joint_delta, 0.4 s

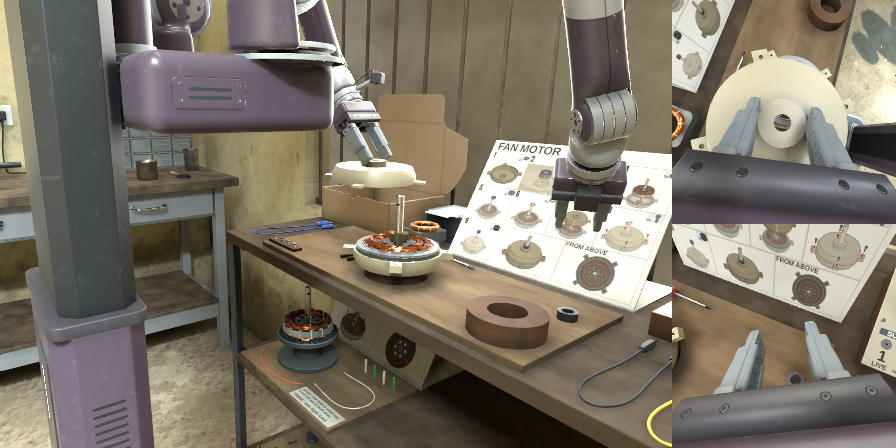R joints 26 72 -8 101 103 35 22, 554 -295 168, 55 35 -76, 54 -84 0, 46. L joints 5 18 61 78 66 43 36, 433 83 243, 10 -61 -78, -99 -15 0, 51. Torso joints 880. Base. Camera -242 -705 352, 57 78 -24, 81 -59 1

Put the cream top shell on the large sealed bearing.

R500500500501501500498500 L367522508475576471513490 B500500500
